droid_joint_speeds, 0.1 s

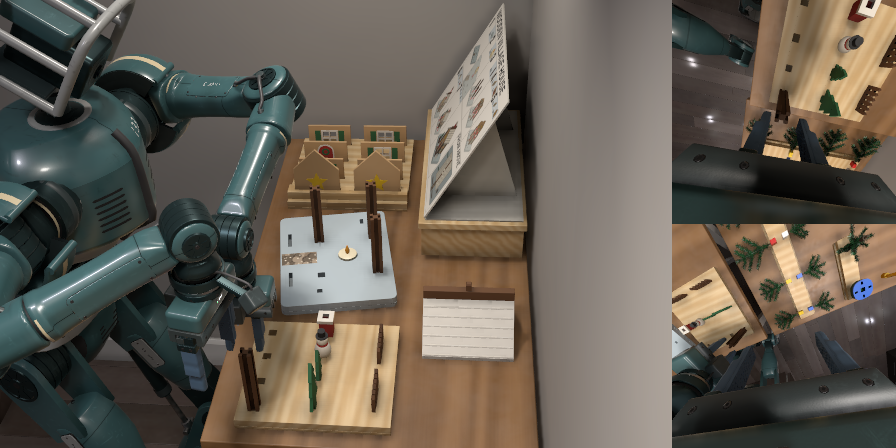R joints 117 62 -93 100 -73 108 -139, 423 -322 329, 0 0 -100, 0 -100 0, 84. L joints 106 -11 -104 81 -71 76 9, 373 -141 172, 0 0 -100, 98 20 0, 36. Torso joints 390. Base. Camera 902 -1099 1202, -28 75 -60, 95 31 -6

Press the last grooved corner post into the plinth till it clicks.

[0.00, 0.01, 0.00, 0.01, 0.00, 0.00, 0.00, 0.24, -0.15, -0.06, -0.15, 0.01, -0.13, -0.16, 0.06, 0.67, 0.000, 0.000, 0.000, 0.00]
